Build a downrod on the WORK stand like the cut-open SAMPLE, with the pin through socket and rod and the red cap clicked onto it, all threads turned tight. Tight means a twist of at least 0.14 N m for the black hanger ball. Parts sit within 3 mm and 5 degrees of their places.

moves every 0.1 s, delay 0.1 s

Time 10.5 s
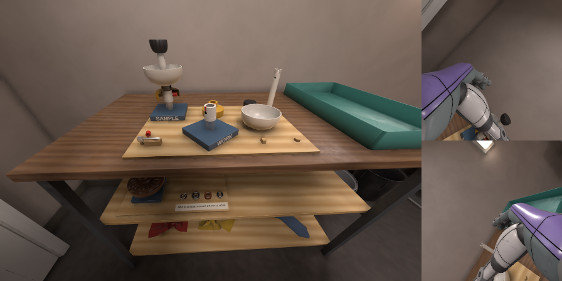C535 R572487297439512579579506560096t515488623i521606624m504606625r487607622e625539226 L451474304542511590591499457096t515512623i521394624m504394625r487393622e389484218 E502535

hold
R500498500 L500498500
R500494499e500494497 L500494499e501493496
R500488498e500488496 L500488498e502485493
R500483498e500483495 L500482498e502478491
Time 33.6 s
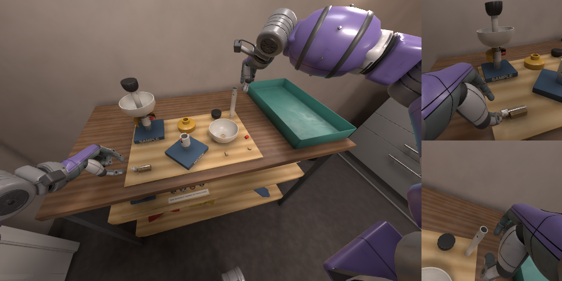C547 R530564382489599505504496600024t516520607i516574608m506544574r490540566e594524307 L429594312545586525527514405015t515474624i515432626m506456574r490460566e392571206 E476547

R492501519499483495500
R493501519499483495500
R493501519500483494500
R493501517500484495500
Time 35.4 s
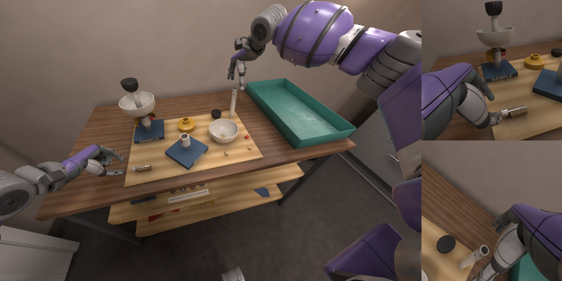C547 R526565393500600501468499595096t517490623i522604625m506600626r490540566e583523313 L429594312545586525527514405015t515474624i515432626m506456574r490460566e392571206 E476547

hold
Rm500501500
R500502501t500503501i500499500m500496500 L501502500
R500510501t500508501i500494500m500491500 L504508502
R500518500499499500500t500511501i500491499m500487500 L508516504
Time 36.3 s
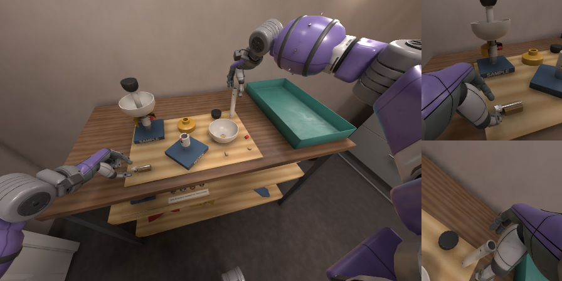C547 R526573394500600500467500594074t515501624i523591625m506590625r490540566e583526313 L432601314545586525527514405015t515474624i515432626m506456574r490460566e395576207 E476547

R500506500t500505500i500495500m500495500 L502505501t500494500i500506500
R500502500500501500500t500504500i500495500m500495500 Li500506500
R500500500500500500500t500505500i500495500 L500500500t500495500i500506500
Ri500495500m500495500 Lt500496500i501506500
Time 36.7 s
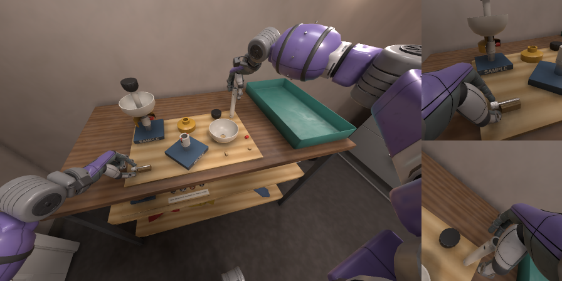C547 R526577394500600500468500595057t515510624i523583625m506582625r490540566e583528313 L434604315545586525527514405008t515469624i515437626m506456574r490460566e397577208 E476547

Rt500504500i500495500m500495500 Lt500496500i501506500
R500500500500501500500t500504500i500495500m500495500 Lt500496500i500502500
R500499500500500500500t500504500i500495500m500495500 Lt500498499i500505498
Rt500504500i500495500m500495500 Lt501492497i502510496m500500498r500500498
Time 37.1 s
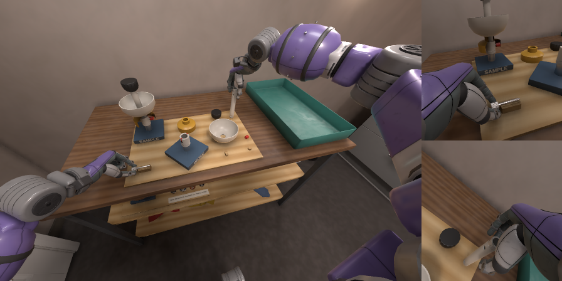C547 R526577394500600500468500595046t515515624i523576625m506575625r490540566e583528313 L434604315545586525527514405003t515466625i516440627m506456574r490460566e397577208 E476547

Rt500504500i500495500m500495500 Lt501488495i503516494m500500497r500500497
R500500500500501500500t500504500i500495500m500495500 Lt501485495m500500497
R500500500500500500500t500504500i500495500m500495500 Lm500500497r500500497
Rt500504500i500495500m500495500 Lm500500497r500500497
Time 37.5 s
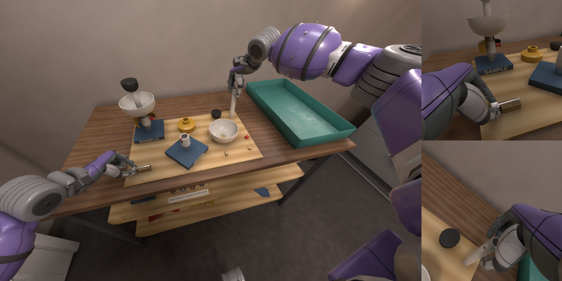C547 R526576394500600500468500595035t515520624i523570625m506569625r490540566e583528313 L434604315545586525527514405001t515465624i516442625m506456572r490460564e397577208 E476547

Rt500504500i500495500m500495500 Li502515495m500500497
R500500500500501500500t500504500i500495500m500495500 Lt501487496m500500497r500500497
R500500500500500500500t500504500i500495500m500495500
Rt500504500i500495500m500495500 Lm500500497r500499497
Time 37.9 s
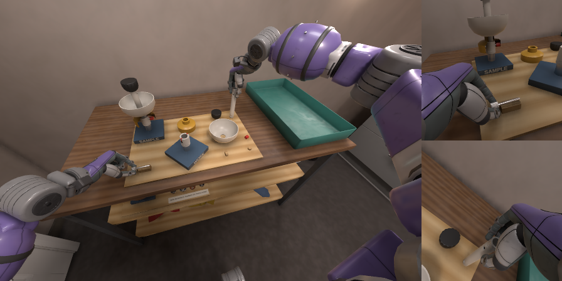C547 R526576394500600500468500595025t515524624i523564625m506563625r490540566e583528313 L434604315545586525527514405001t515465624i516442626m506456568r490460561e397577208 E476547

Rt500505500i500495500m500495500
R500500500500501500500t500505500i500495500m500495500
Rt499500500i500494500m501500500 Lm500500497r500499498
R500500499500499500500t500504499i500498499m500498499
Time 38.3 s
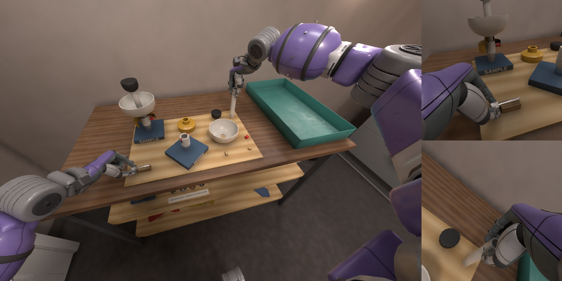C547 R526576394500600500468500595016t515528625i524559626m506558626r490540566e583528314 L434604315545586525527514405001t515465624i516442626m506456566r490459558e397577208 E476547

R500501500500499500500t501510497i499497498m500496498r500500498
R501501500500501500500t502515496i499496498m499494497r500500497 Lm500499499r500499499
R500500500500501500500t501511497i499496498m500495498
R500500500500499500500i499494499r500500497
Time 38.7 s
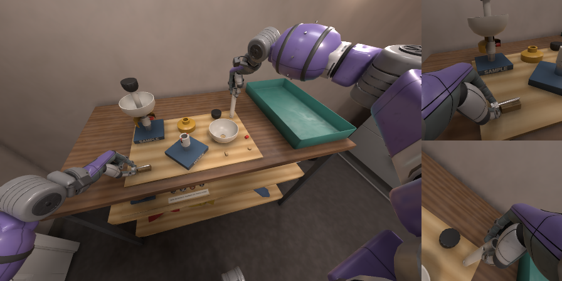C547 R526576394500600500468500595014t515529624i524558625m506558625r490540564e583528313 L434604315545586525527514405002t515465624i516442626m506456563r490458556e397577208 E476547

R500500500500499500500t501510498i499493498m500495498r500500497
hold
Rt501511498m500494498r500500497
Rt501512497
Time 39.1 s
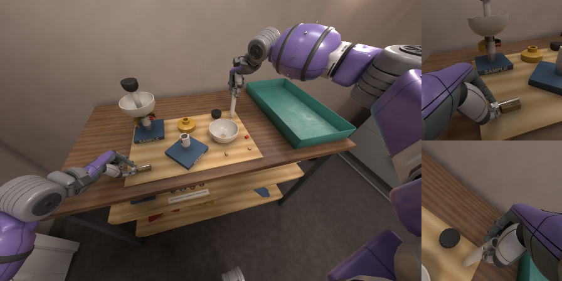C547 R526576394500600500467500594014t515529624i524558626m506558625r490540561e583528313 L434604315545586525527514405002t515465624i516442626m507455563r490457556e397577208 E476547

Rr500501497
hold
R500497500t501513496m499494497r500501498 L500499500
R500482500r500501498 L501490500
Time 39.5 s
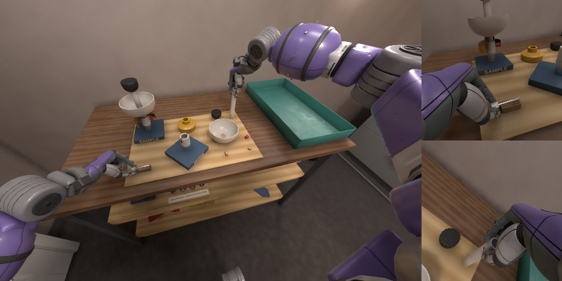C547 R526576394500600500467500594014t515529624i524558626m507557625r490541558e583528313 L434604315545586525527514405002t515465624i516442626m507455563r490457556e397577208 E476547

R499466498e501485498 L504481500500499500500
R492462488501497501500t501514496i498492497m500493497r500501499 L512481501499493499500
R484468477502494502500r499501500 L521485503498487498500
R478478467503491502500 L527490503497484498500
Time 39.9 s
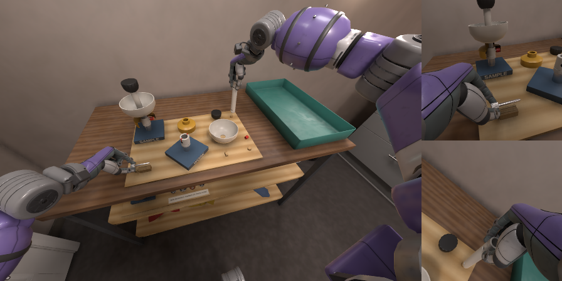C547 R525566392499600500466499594013t516530624i524558626m506557625r490542556e584524313 L436599315544586527531513406002t515466624i516443626m507455563r490457556e397578210 E476547

R474481461504489503500 L529491504497482499500
R473483458504489503500 L529492504497481499500
R473484460504489503500 L530492504497482498500t502486495e522513535
R474486462503489503500e506495495 L529492504497484498500e496484542
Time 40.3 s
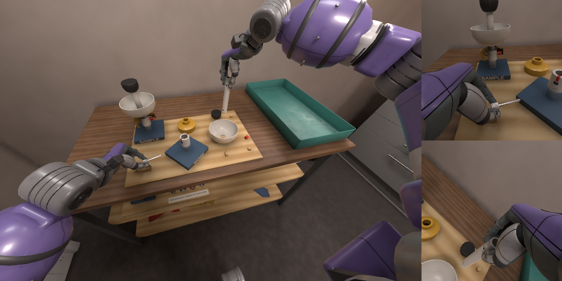C547 R514558377495600506453493588013t516530624i524558626m507557625r489543556e589522310 L447595317539586533554508416002t515466624i516443626m507455563r490457556e407587220 E476547

R477489466502491503500 L525493503497486498500e479461545
R478491467502491503500 L520494502497486498500e487460545
R475492462503489503500 L524494503496484498500e506473547
R472492458504488503500 L524494503497485498500e517484542
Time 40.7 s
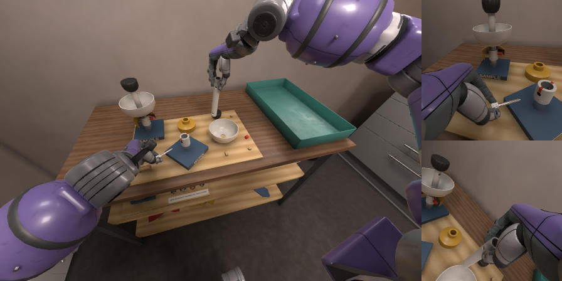C547 R504552362490599510441487580013t516530624i524558626m507557625r489543556e592520308 L458591318533586538572503430002t515466624i516443626m507455563r490457556e404576238 E476547

R471493456504488503500 L515496502498491499500
R471496457504488503500
R471496457504488504500
R475499463503490503500
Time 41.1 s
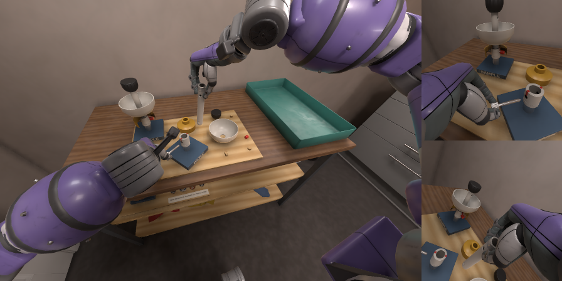C547 R492549343484598514429479567013t516530624i524558626m507557625r489543556e590520308 L464590319529587540581500441002t515466624i516443626m507455563r490457556e409572249 E476547

R483507475502493502500
R491511488501496501500
R497508496
R500502499
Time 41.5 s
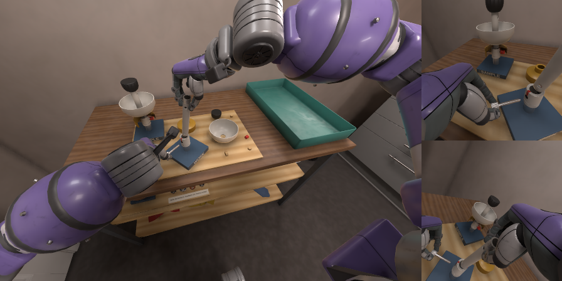C547 R484551332480597516423474558013t516530624i524558626m507557625r489543556e588521310 L464590319529587540581500441002t515466624i516443626m507455563r490457556e409572249 E476547

hold
hold
R501502501501497503500
R501504502502494505500
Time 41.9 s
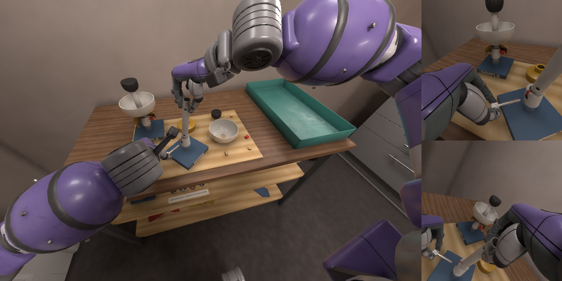C547 R484552332480597515423474558013t516530624i524558626m507557625r489543556e588521310 L464590319529587540581500441002t515466624i516443626m507455563r490457556e409572249 E476547

R501505502501495503500
R501504501
R502502498
R504502497
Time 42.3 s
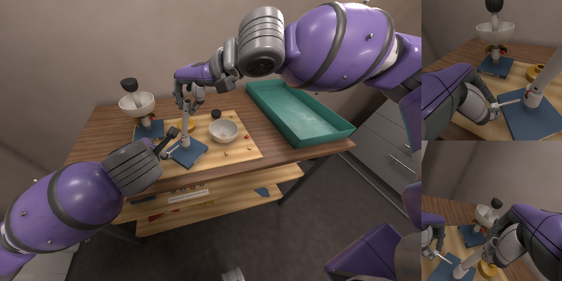C547 R484554333475595515421470553013t516530624i524558626m507557625r489543556e591523309 L464590319529587540581500441002t515466624i516443626m507455563r490457556e409572249 E476547

R503503498
R500504500500500499500 Lt503486495i502514495
R492502506496500494500e485491510
R484500511492500488500e469484517 Le500498500
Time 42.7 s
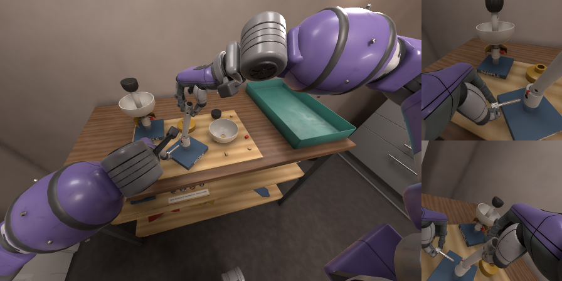C547 R485555332475596515420471553013t516530624i524558625m507557625r489543556e591524308 L464590319529587540581500441002t515466624i516443626m507455563r490457556e409572249 E476547

R479498513491500486500e459483520 L499500500
R480499512491500486500e460485517
R488498507495500492500
R496498502498500497500
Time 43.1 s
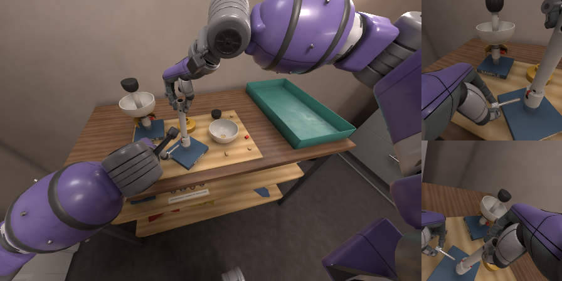C547 R478556336493600503417493555013t516530624i524558625m507557625r489543556e577518315 L464590319529587540581500441002t516466624i516443626m507455563r490457556e409572249 E476547

R500499500
hold
R499500501501501500500 L500500500
R497501503501506501500 L503500503500499500500
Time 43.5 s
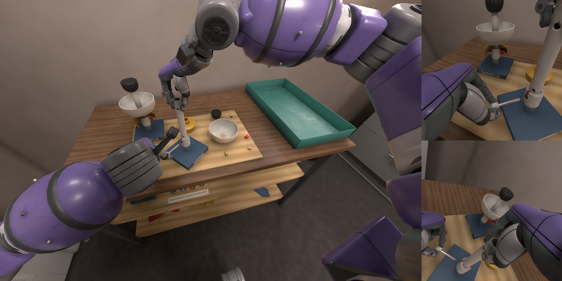C547 R477555337496600501417496555013t516530624i524558625m507557625r489543556e574517316 L464589319529587540581500441002t516466624i516443626m507455563r490457556e409572249 E476547

R495502504501511501500 L506499506499498500500e505495510
R496503503500515501500 Le503494509
R498503501500517501500 L501499502
R500504499500517500500
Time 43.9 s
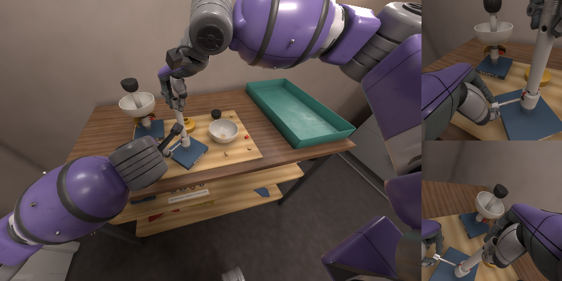C547 R475556338495600502426495567013t516530624i524558626m507557625r489543556e571516317 L466589321529587540582499442002t516466624i516443626m507455563r490457556e410570252 E476547

R501503499500518500500 L500499500
R501503500500518500500
R501504499500516500500
R502505498500510500500
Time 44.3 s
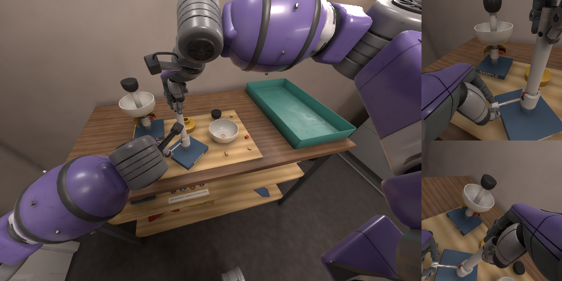C547 R476558338496600503445495583013t516530624i524558626m507557625r489543556e567515318 L466589321529587540582499442002t516466624i516443626m507455563r490457556e410570252 E476547

R503506498500504499500
R503506499
R502505499499500499500
R501503499
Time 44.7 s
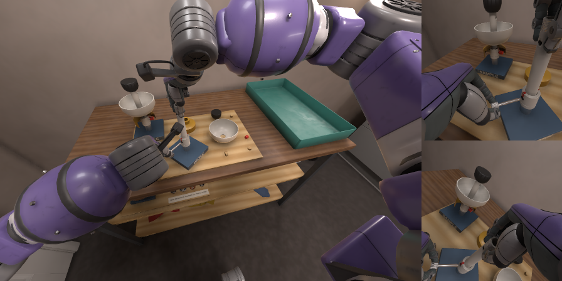C547 R477560338497600503453496588013t516530624i524558625m507557625r489543556e566515319 L466589321529587540582499442002t516466624i516443626m507455563r490457556e410570252 E476547

hold
Rt502514496i498493497m499493496
hold
hold
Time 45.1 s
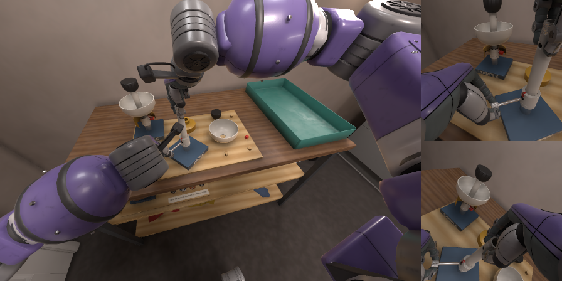C547 R477561337498600503453496588013t516530624i524558625m507557625r489543556e566516319 L466589321529587540582499442002t516466624i516443626m507455563r490457556e410570252 E476547

L500501501
L500501503e497494502
L501501504e497491505
L502500504e498491505
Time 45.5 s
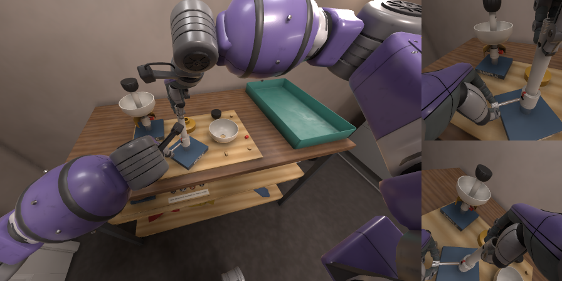C547 R477561337498600503453497588013t517530624i523558625m506556624r489543556e566516319 L466590321529587540582499442002t516466624i516443626m507455563r490457556e410569252 E476547

Rt499514496m500495498 L502500503
hold
hold
hold
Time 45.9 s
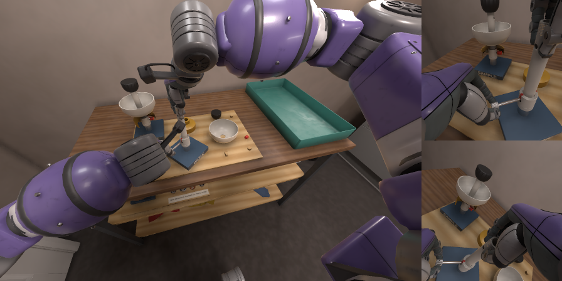C547 R477561337498600503453497588013t517530624i523558625m506557625r489543556e566516319 L466590323528587540582499442002t516466624i516443626m507455563r490457556e410567254 E476547

L503500502500500501500
L506500505e504493510
L507500508499499501500e504490512
L506500509e504490511
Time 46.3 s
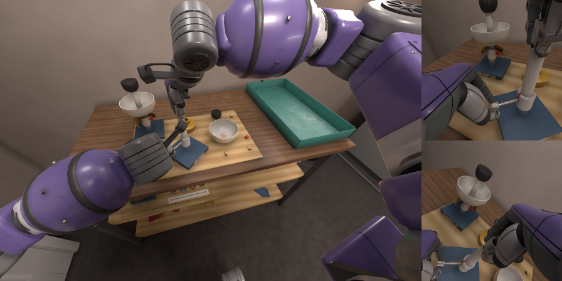C547 R477561337498600503453497588013t516530624i523558625m506557625r489543556e566516319 L468590324528588539582500442002t516466624i516443626m507455563r490457556e410566256 E476547

L506500509500500500500e504491509
L507500509e504492509
L507499509e505492509
L507500509e505492509
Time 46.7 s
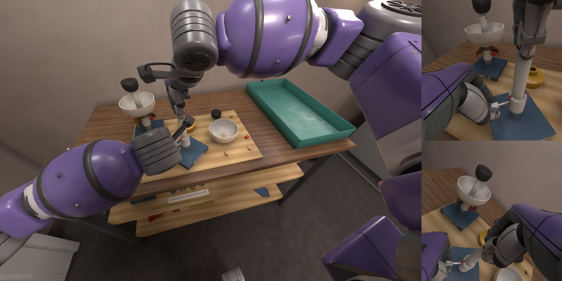C547 R477561337498600503453497588013t516530624i523558625m506557625r489543556e566516319 L470590327527588539582500443002t516466624i516443626m507455563r490457556e412562260 E476547

L506500509e505491508
L504500507e503493506
L503500504e502495504
Rt499514496i499493498
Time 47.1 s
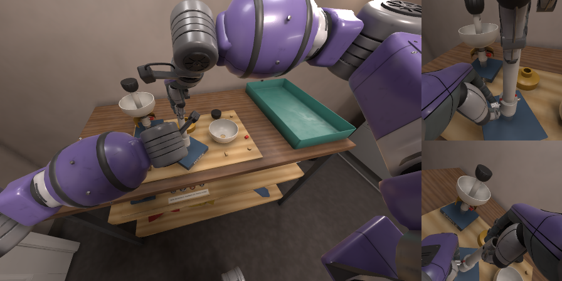C547 R477561337498600503453497588013t516530624i523558625m506557625r489543556e566516319 L473590331527588539582500443002t516466624i516442626m507455563r490457556e415558264 E476547

Lt501486496
hold
R500501500t499510497i499495498m500495498 Lt501489497i502511496
Rt500503499i500498499m500498499 Lt501496499i501504499
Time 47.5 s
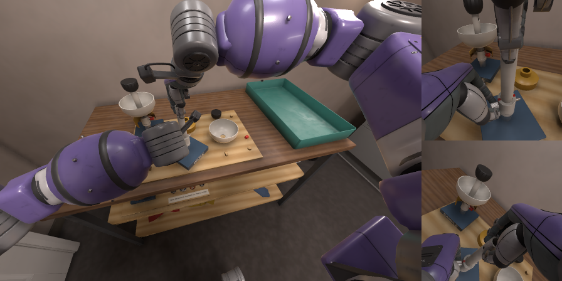C547 R477561337498600503453497588013t515530624i524558625m506557625r489543556e566516319 L473590331527588539582500443002t515466624i516443626m507455563r490457556e415558264 E476547

Rt501499500i500501500m500501500 Lt500501500i500499500e498493502
Rt501499500i500502500 Li500499500
Rt500498500i499502500m500502500 Lt500502500i499498500e498490503
Rt500498500i500503500m500502500 Lt500502500i499498500
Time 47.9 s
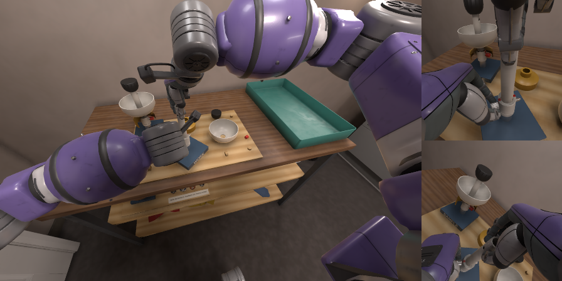C547 R477561337498600503453497588016t516528624i524559625m506559625r489543556e566516319 L473590331527588539582500443005t515467624i516441626m507455563r490457556e414556264 E476547

Rt500495500i500507500m500508500r500499501 L499499499t500506500i499493500m500500502r500501502e497489502
Rt500492500i500512500m500513500r500499505 L495500494t500507500i499491500m500499504r500501505e492486499
R500497500t500494500i500510500m500511500 L492500489t500505500i500493500m500500505r500501505e488486496
R500482500t499498500r501499505 L494500491m500502507r500501505e492491497
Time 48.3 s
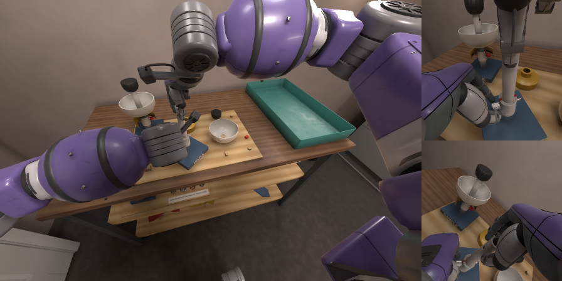C547 R477562337498600503453497588028t516524624i524566625m506566625r489542557e566516319 L472590330527588539582500443012t515472624i515435626m507455565r490458558e412552265 E476547

R500469500r501499505 Lm500502506r500501505
R500476500r501499505 Lm500500503r500501505
R500491500 Lm500500502
Lm500500502
